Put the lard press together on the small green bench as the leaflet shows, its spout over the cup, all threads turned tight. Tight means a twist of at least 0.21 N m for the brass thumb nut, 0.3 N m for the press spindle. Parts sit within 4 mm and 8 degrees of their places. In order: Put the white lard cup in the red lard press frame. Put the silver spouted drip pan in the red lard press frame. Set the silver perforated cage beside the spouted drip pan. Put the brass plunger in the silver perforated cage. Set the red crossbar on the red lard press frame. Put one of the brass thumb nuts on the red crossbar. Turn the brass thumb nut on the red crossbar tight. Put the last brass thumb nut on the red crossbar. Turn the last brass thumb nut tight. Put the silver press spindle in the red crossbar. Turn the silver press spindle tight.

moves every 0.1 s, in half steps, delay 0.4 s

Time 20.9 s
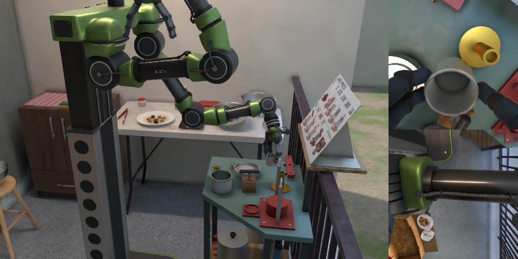C522 R466541548500600500598500481126t500425646i512574647m488574647e518563534 L586696634501600500530500404047t500532645i512468646m488467646e495656662

L428506367499508502500
L429522371499510502500
L433542376500510500500
L438564390500508500500
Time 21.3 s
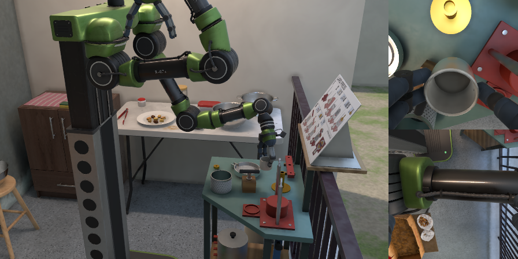C522 R466541548500600500598500481126t500425646i512574647m488574647e518563534 L575691614501600501524501403047t500532645i512468646m488467646e489657656

L450584410500506500500
L463590437
L478578463
L488556483498502499500
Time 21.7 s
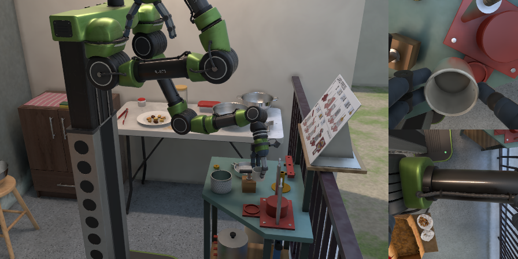C522 R466541548500600500598500481126t500425646i512574647m488574647e518563534 L564695594500600501520501402047t500532645i512468646m488467646e485658649

hold
hold
hold
hold
